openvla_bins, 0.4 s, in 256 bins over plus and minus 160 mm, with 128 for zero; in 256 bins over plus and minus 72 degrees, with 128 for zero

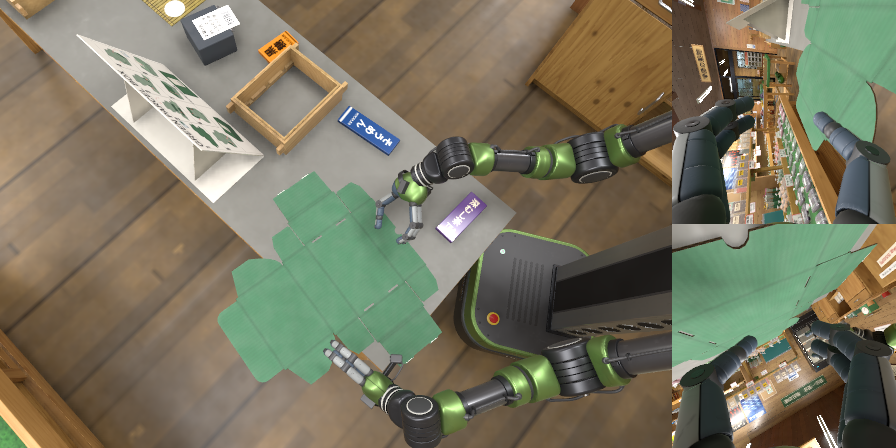R 137 17 1124, -37 89 27, 70 46 -54, 59, tips 0 -39 145, 12 38 146, -12 38 146. L -1 287 1006, -77 -54 34, 12 40 91, 65, tips 0 42 145, 12 -40 146, -12 -40 146. Base. Camera 1167, 5 -28 -96

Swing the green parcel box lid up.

128 132 139 128 128 128 121 128 128 128 128 128 128 128 128 128 128 131 138 128 128 128 133 128 128 128 128 128 128 128 128 128 128 128 128
